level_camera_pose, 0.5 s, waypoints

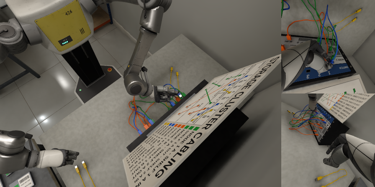R -325 749 -3, 25 97 4, 97 -25 -5, 8, tips 16 34 134, 17 68 135, 7 47 80, -11 43 71. L 171 685 279, 100 0 -3, 0 -100 6, 0, tips 17 -39 134, 17 -61 136, 7 -49 68, -11 -47 60. Base. Camera 941, -1 93 38, 100 1 0
R419687249525597504597475495008t500500500i500500500m500500500r500500500 L543671320600500497500400506000t500500500i500500500m500500500r500500500 B500500500

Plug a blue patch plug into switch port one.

Rt499499500i500501500m500501500r500500499 L543671320600500498500400507000t503485495i502515494r500501500 B500501500
